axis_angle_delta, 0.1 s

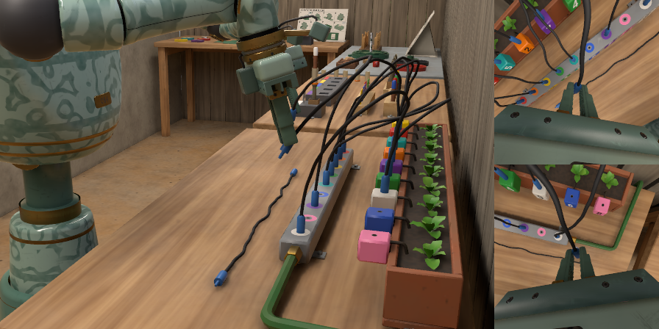R 560 -189 223, 27 6 -96, 46 -88 8, 12. L 485 162 189, 35 -7 -93, -73 -64 -23, 12. Base. Camera 756 -1031 439, -28 92 -29, 96 29 0

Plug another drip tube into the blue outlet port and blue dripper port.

right position: 3.1 1.1 0.6; rotation: 0.16 -0.69 -0.71 9.9; gripper: 0.0
left position: 2.0 -2.2 -0.2; rotation: -0.71 -0.48 0.51 7.9; gripper: 0.0
base: 0.0 0.0 0.0
